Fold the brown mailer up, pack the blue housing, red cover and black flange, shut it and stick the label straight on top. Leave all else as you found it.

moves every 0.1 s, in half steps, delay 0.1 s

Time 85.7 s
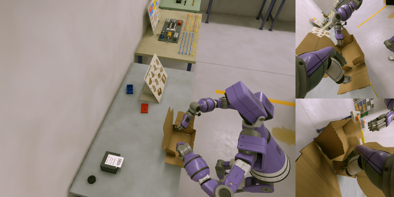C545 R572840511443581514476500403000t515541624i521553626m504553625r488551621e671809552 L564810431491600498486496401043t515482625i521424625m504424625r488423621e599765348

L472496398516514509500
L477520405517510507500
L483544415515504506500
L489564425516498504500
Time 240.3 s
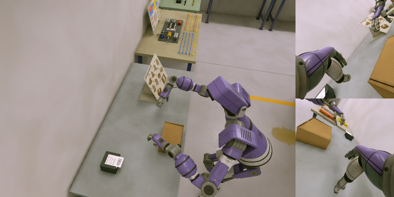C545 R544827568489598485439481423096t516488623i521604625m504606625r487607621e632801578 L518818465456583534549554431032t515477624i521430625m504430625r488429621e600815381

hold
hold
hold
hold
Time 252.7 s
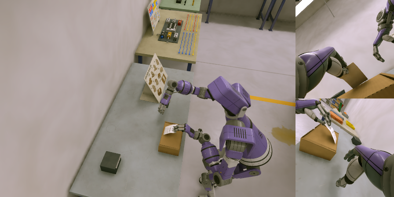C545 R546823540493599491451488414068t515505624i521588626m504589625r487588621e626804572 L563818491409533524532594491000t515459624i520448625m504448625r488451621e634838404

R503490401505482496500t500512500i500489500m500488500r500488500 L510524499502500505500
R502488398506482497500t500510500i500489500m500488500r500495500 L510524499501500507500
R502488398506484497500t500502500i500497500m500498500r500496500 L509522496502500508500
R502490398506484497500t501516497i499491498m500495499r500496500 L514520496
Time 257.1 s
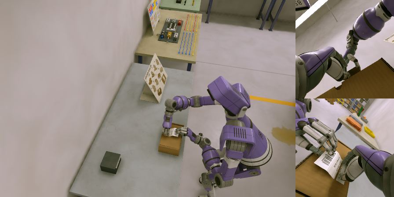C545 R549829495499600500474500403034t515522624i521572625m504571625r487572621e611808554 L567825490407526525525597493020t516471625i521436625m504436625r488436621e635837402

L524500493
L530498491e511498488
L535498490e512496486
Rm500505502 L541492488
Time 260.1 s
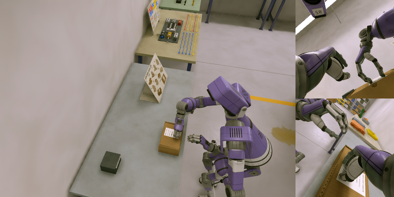C545 R569830490499600500474499403035t515522624i521572625m504572625r487572621e621815559 L585815467407526525525597493020t516471625i521436625m504436625r488436621e643825378

R502502501t501496500i500503500m500504501r500504500 L500500500
R501478503t502489500i500509500m500511501r500509500
R501452507t501487500i500510500m500514500r500509500
R509442525497504501500t500493500m500507499r500506500
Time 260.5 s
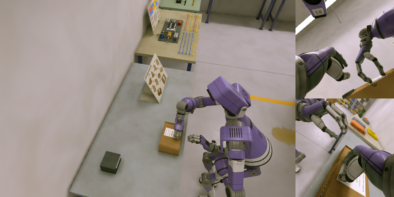C545 R570829490500600500474500403043t516518624i521575625m504577626r487576621e621814559 L585816467407526525525597493020t516471625i521436625m504436625r488436621e643825378

R518448549497510501500t499499500m501500499
R532454575495516502500
R539458590495520502500
R542460597495520502500
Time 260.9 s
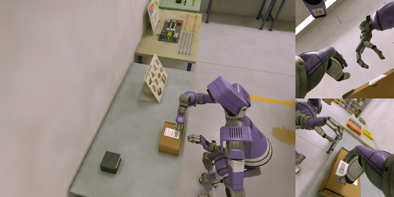C545 R573817500498600498467497405056t515511624i521582625m504583625r487582621e624809567 L585815467407526525525597493020t516471625i521436625m504436625r488436621e643825378

R541460596495520502500
R536464587495518502500
R530472569496514500500
R517486539498508499500
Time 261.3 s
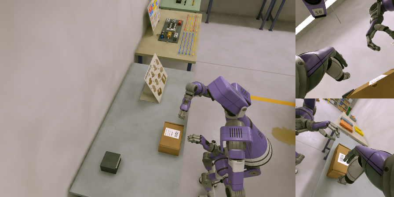C545 R582808520496600493454492412055t515512624i521582625m504582625r487582621e642803581 L585815467407526525525597493020t516471625i521436625m504436625r488436621e643825377

R505496512
hold
hold
L496496479t499502500i500498500m500497500r500497500
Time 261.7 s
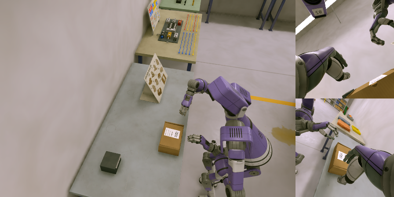C545 R584806525496600493451491413055t515512624i521582625m504582625r487582621e648801583 L585815467407526525525597493020t516471625i521436625m504436625r488436621e643825378

L489490457t499508500i500492500m500491500r500491500
L485488444t500513500i500487500m500486500r500488500
L485488441t500514500i500486500m500486500r500487500
L485488448r500491500
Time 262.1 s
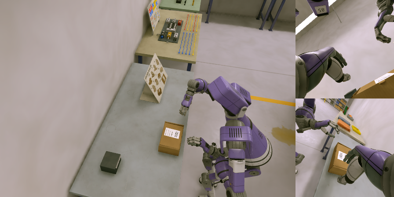C545 R584806525496600493451492413055t515512624i521582625m504582625r487582621e647801583 L583814459407526525525597493036t515478625i521428625m504427625r488427621e640819370

L489490457
L493494476
hold
L500500500
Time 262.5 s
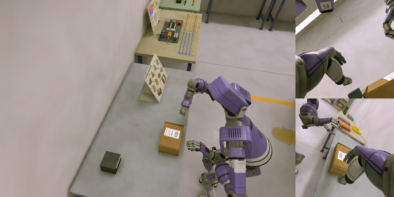C545 R584806525496600493451492413055t515512624i521582625m504582625r487582621e647801583 L581812450407526525525597493054t515487625i521419625m504418625r488419621e637810362

hold
hold
hold
hold
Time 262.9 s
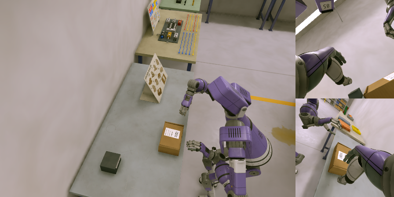C545 R584806525496600493451492413055t515512624i521582625m504582625r487582621e647801583 L581812450407526525525597493054t515488625i521419625m504418625r488418621e637810362

hold
hold
hold
hold
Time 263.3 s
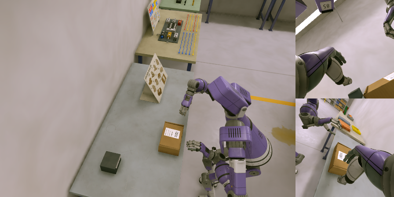C545 R584806525496600493451492413055t515512624i521582625m504582625r487582621e647801583 L581812450407526525525597493054t515488625i521419625m504418625r488418621e637810362

done
